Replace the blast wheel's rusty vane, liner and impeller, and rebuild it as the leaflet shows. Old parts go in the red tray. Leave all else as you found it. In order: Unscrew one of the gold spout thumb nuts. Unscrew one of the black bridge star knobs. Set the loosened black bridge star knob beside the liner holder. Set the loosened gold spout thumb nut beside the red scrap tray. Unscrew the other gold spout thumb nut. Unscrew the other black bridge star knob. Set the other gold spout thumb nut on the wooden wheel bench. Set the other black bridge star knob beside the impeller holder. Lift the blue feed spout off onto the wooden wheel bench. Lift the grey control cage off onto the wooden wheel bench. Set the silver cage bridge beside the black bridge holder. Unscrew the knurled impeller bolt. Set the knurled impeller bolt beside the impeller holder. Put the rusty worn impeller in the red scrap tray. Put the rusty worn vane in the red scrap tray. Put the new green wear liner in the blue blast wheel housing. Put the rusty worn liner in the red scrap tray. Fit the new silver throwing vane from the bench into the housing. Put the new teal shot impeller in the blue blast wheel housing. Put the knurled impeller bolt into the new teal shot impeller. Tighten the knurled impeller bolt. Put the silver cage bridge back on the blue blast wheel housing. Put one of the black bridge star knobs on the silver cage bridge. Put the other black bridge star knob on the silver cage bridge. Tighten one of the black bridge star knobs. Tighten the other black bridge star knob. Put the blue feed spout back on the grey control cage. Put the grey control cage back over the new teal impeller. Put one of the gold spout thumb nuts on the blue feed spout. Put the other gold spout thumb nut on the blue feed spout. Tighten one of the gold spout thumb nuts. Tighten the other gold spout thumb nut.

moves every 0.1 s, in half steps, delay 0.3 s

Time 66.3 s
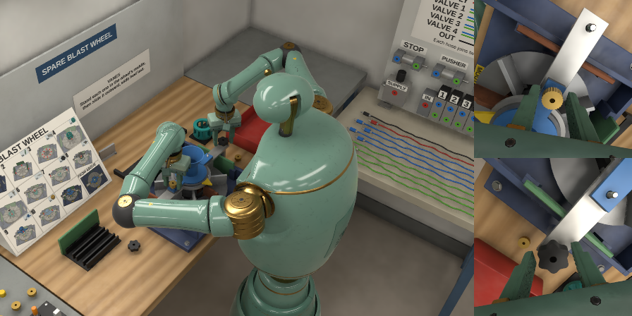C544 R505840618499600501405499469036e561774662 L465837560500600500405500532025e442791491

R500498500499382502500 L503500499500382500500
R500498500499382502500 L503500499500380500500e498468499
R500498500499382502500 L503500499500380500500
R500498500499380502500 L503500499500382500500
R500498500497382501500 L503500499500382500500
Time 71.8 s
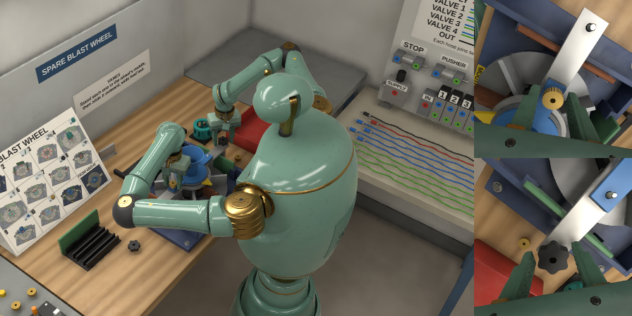C544 R505840617500600500404500471049e561774662 L465837560501600500406501534035e442791491

R500498500502480501460 L498500499501478503500
R500498500501442503490 L500500500499440502500
R500498500499404502490 L500500500500404500500
R500498500499386502490 L500498500500386500500
R500498500499382502500 L500498500500380500500e496466499
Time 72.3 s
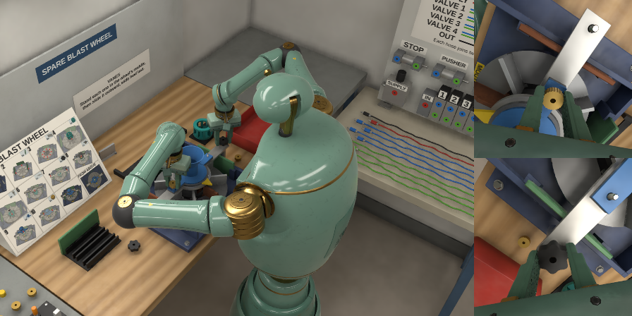C544 R505839617500600501406500465035e560774662 L465837559500600500404500528023e442791491

R500498500499380502500 L500498500500380500500
R500498500499380502500 L500498500500382500500
R500498500497382501500 L500498500500382500500
R501498498498382499500 L500498500500382500500
R501498498498380499500 L500498500500380500500
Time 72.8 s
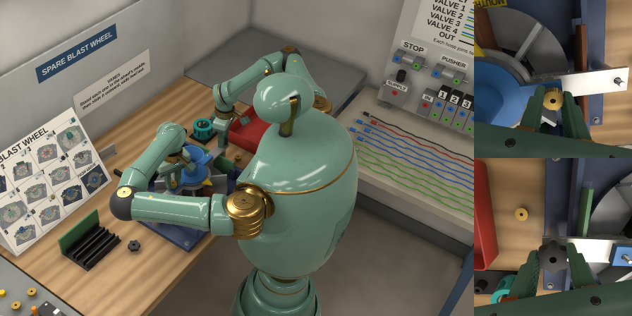C544 R505839617499600500477500403035e561778662 L465837559500600500424500435023e441782491

R501498498498382499500 L500498500500382500500
R501498498498382499500 L500498500500382500500
R501498498498380499500 L500498500501382498500
R501498498498382499500 L500498500500382500500
R501498498500382500500 L500498500500382500500
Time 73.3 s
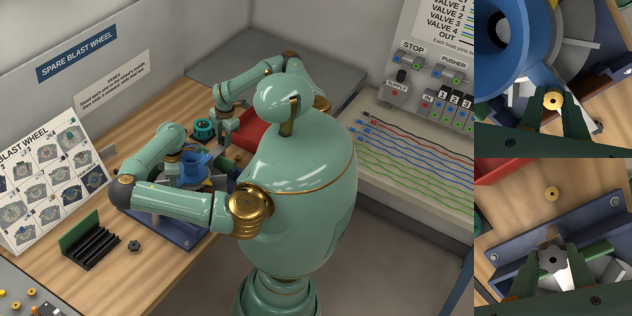C544 R505839617500600500575500434035e562783662 L465837559500600500521500402023e441771491

R501498498500380500500 L500498500500380500500
R501498498498380499500 L500498500500380500500
R501498498497382501500 L500498500500382500500
R501498498499382502500 L500498500500382500500
R501498498499382502500 L500498500500382500500
